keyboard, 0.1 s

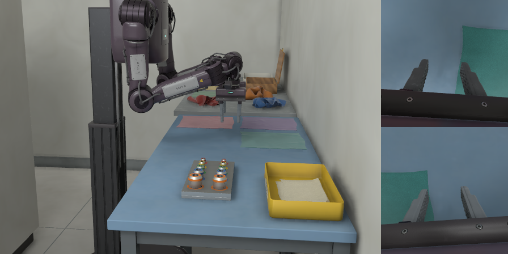R 153 385 1746, 0 100 0, -99 0 12, 50. L 174 386 1925, 0 100 0, 99 0 -11, 50. Base. Camera 493, 0 23 97, 100 0 0

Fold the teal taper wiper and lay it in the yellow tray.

R> d8 f4 x16 L> d8 f3 x16
